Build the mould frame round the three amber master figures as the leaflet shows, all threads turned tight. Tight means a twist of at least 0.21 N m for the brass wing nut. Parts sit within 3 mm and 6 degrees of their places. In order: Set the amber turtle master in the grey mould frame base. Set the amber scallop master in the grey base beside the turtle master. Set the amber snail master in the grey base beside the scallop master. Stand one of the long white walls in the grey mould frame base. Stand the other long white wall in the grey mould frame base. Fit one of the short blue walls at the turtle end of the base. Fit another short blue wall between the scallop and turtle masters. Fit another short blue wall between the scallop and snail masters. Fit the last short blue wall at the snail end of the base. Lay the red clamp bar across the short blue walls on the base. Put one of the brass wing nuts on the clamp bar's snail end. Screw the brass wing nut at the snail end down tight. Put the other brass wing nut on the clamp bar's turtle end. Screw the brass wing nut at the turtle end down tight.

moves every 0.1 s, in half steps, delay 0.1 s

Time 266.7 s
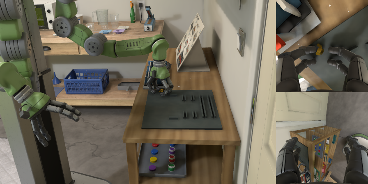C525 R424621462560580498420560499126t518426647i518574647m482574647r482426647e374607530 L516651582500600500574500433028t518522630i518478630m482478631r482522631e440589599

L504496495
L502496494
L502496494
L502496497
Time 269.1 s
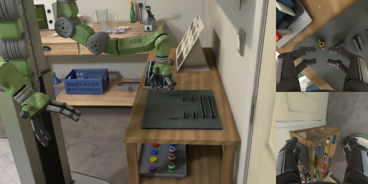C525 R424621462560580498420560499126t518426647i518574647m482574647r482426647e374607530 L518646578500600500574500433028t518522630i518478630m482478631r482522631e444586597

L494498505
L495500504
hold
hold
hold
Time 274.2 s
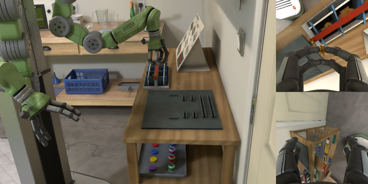C525 R424621462560580498420560499126t518426647i518574647m482574647r482426647e374607530 L518622608515599501556491582009t518513630i518488630m482493630r482505630e437587605

L496492558490416500500
L495494559488414499500
L495496559490414497500
L493498558491416498500
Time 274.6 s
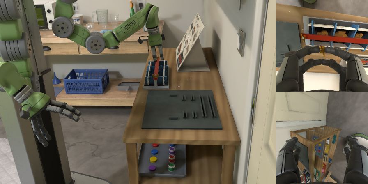C525 R424621462560580498420560499126t518426647i518574647m482574647r482426647e374607530 L517620621515599502495498600009t518513630i518488630m482493630r482505630e438589608

L495498559491416498500
L495498559491414498500
L495498559490414497500
L495500559490416497500
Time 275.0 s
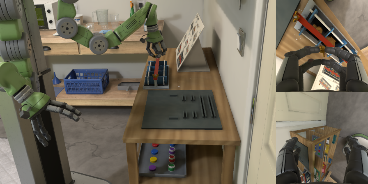C525 R424621462560580498420560499126t518426647i518574647m482574647r482426647e374607530 L517620634514599505436506576009t518513630i518488630m482493630r482505630e441591612

L496500558491416498500
L496498558493416502500e520490523
Re499496504 L496500558494414505500e520476523
L496500558494414505500e523476526
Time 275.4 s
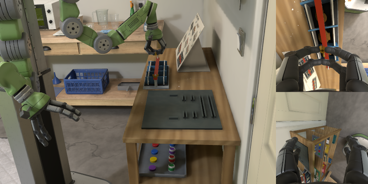C525 R424621462560580498420560499126t518426647i518574647m482574647r482426647e374607530 L516620647511599506403510521009t518513630i518488630m482493630r482505630e445591617

Re500502500 L494500556495416506500e525474527
L496500558498416509500e528472529
Re500500500 L496502560501418508500e530472530
L495502565504420508500e531474535
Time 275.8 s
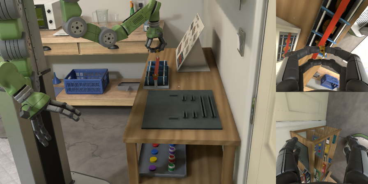C525 R424621462560580498420560499126t518426647i518574647m482574647r482426647e374607530 L515621660501600506410503458009t518513630i518488630m482493630r482505630e450585623

L494504569505430509500e533476539
L494508569505444509500e531480539
L494512564505464506500
L495516552505480504500
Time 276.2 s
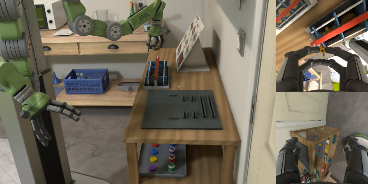C525 R424621462560580498420560499126t518426647i518574647m482574647r482426647e374607530 L514623675490599506443499418009t518513630i518488630m482493630r482505630e458579631

L495518529
L495518509501498498500
L497514500
L498508499
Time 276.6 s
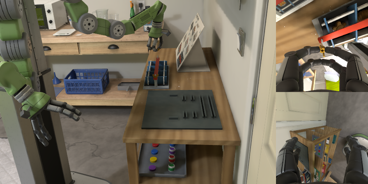C525 R424621462560580498420560499126t518426647i518574647m482574647r482426647e374607530 L514627683487599507451500413009t518513630i518488630m482493630r482505630e460580635

hold
L498500499
hold
hold
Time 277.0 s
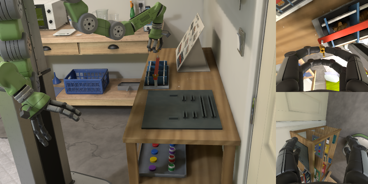C525 R424621462560580498420560499126t518426647i518574647m482574647r482426647e374607530 L514628683488599507451500413009t518513630i518488630m482493630r482505630e459580635

L497498498
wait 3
L497498500
hold
hold
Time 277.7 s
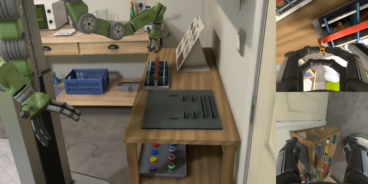C525 R424621462560580498420560499126t518426647i518574647m482574647r482426647e374607530 L514629683488599507451500413009t518513630i518488630m482493630r482505630e459581635

hold
hold
hold
L495496496
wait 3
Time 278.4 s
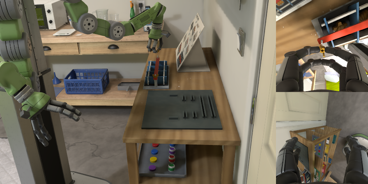C525 R424621462560580498420560499126t518426647i518574647m482574647r482426647e374607530 L514629682488599507451500413009t518513630i518488630m482493630r482505630e459581635

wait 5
L498508499
L501518498
L503520500
L503516500
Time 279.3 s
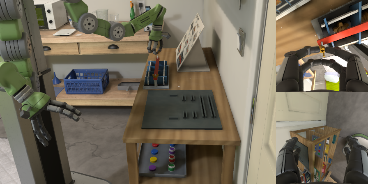C525 R424621462560580498420560499126t518426647i518574647m482574647r482426647e374607530 L514631682488599507451500413009t518513630i518488630m482493630r482505630e459581635

L498514499
L496512499
L496510499
L498510499
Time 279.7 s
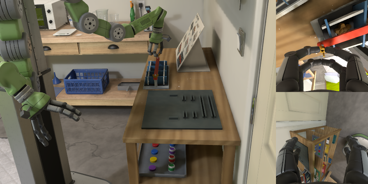C525 R424621462560580498420560499126t518426647i518574647m482574647r482426647e374607530 L515635682488599507451500413009t518513630i518488630m482493630r482505630e459583635

L498510499
L498508499
hold
hold
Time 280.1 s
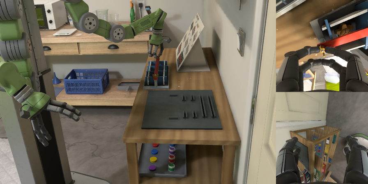C525 R424621462560580498420560499126t518426647i518574647m482574647r482426647e374607530 L515637682488599507451500413009t518513630i518488630m482493630r482505630e459584635

L497500500500512500500
L499500502500526500500
L502500504500546500500
L504500505500568500500
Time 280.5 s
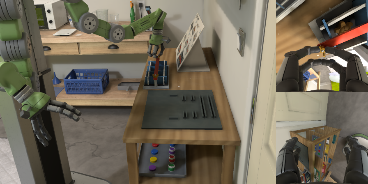C525 R424621462560580498420560499126t518426647i518574647m482574647r482426647e374607530 L515637683489599508440500420009t518513630i518488630m482493630r482505630e459584634

L508500506500588500500
L511500506502602501500t500492495i500513494
L513500503500610500500
L513500500500610500500
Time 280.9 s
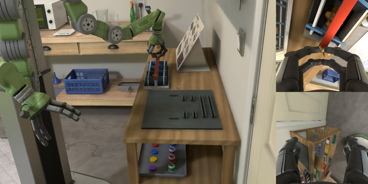C525 R424621462560580498420560499126t518426647i518574647m482574647r482426647e374607530 L518637684497599514403500477009t518513630i518488630m482493630r482505630e457585633

L512500497500610500500
L512500494500610500500
L512500491500610500500
Re502500501 L510500487501610498500e492490501
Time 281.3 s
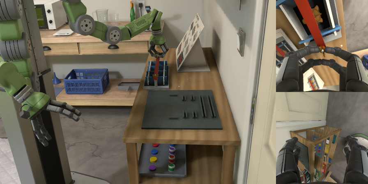C525 R424621462560580498420560499126t518426647i518574647m482574647r482426647e374607530 L521637684508599511418500557009t518513630i518488631m482493630r482505630e455585632

L507500485501610498500
L504500485500610500500
L501500483500610500500
L498500483500608500500
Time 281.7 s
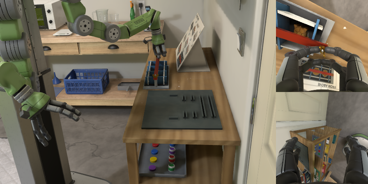C525 R424621462560580498420560499126t518426647i518574647m482574647r482426647e374607530 L523637680514599502487500599009t518513630i518488631m482493630r482505630e453583633

L495500484500610500500
L492500484500610500500
L490500487501610498500
L486500489500610500500
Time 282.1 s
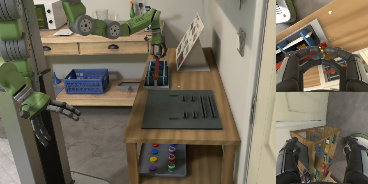C525 R424621462560580498420560499126t518426647i518574647m482574647r482426647e374607530 L522637677510599491564500577009t518513630i518489631m482493630r482505630e455579635

L485500491500610500500
L485500493500610500500
L482500497500610500500
L483500499500610500500
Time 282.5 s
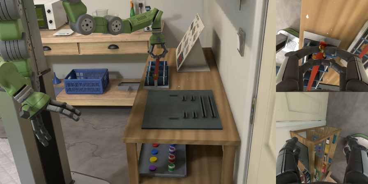C525 R424621462560580498420560499126t518426647i518574647m482574647r482426647e374607530 L519637675500599486600500505009t518513630i518488631m482493630r482505630e457574637

Re500500500 L483500502500610500500e512466504
L485500506500610500500e512472501
L485500509500610500500e508490499
L489500511500608500500e505496496
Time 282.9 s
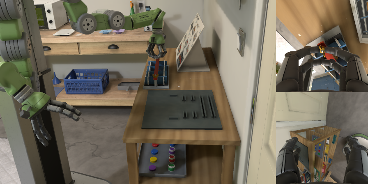C525 R424621462560580498420560499126t518426647i518574647m482574647r482426647e374607530 L515637677490599490571500429009t518513630i518488631m482493630r482505630e460568637

L491500511500594500500
L494500508500574500500e501502496
L496500505500550500500e500508497
L496500502500528500500
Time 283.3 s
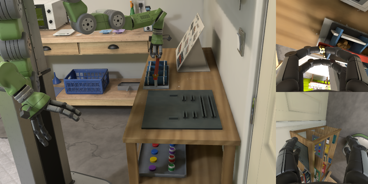C525 R424621462560580498420560499126t518426647i518574647m482574647r482426647e374607530 L514637680486599498514500401009t518513630i518488631m482493630r482505630e460567636

hold
hold
L498498499
hold
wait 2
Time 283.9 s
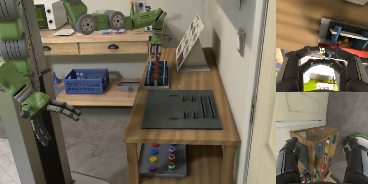C525 R424621462560580498420560499126t518426647i518574647m482574647r482426647e374607530 L514637680486599499507500400009t518513630i518488631m482493630r482505630e460567636

L497498498500498497500t500493496i500511494m500510494r500490494
L497500498501492496500t500497499i500505498m500504498r500496498
L496502495503476492500t500501500i500501500m500500501r500501500
L497502490504458488500t500501500i500499500m500498500r500502500
L500502487504434488500t500502500i500498500m500497500r500503500
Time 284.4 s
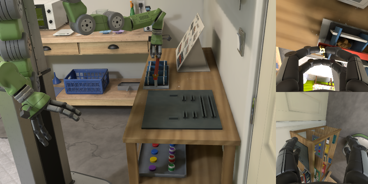C525 R424621462560580498420560499126t518426647i518574647m482574647r482426647e374607530 L514637680490599499515501401010t518514630i518488631m482493630r482505630e458569635

L503502487504414488500t500502500i500498500
L507500488505402491500t500505500i500496500m500495500r500504500
L509500489502394494500t500509501i500491499m500488500r500514500
L512498491502388497500t500512501i500488499m500484500r500517500
